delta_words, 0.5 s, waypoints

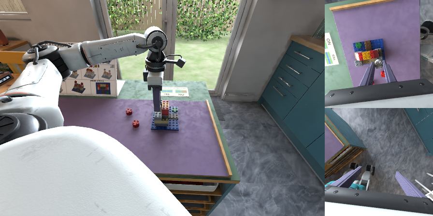R 396 155 -90, 0 100 0, 67 0 -74, 128. L -21 378 450, 0 100 0, -5 0 -100, 30. Base. Head 48 41. Camera 502, 0 66 76, 100 0 0

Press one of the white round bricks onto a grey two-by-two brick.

L right 2 down 15 near 3 close 28 E500500
